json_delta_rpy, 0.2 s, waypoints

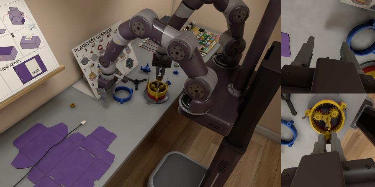R 325 -8 153, 0 -2 -100, -86 -50 1, 16. L 482 227 94, 1 -1 -100, 7 -100 1, 60. Base. Camera -106 932 948, 37 -64 -67, -83 -55 7

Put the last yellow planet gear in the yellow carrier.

{"right": {"position": {"x": -4.6, "y": 10.4, "z": -30.5}, "rotation": {"roll": 0.5, "pitch": 0.2, "yaw": -0.1}, "grip": 0.10}, "left": {"position": {"x": 0.5, "y": -0.1, "z": -0.3}}, "base": {"forward": -0.1, "left": -0.1, "turn_left": 0.0}}
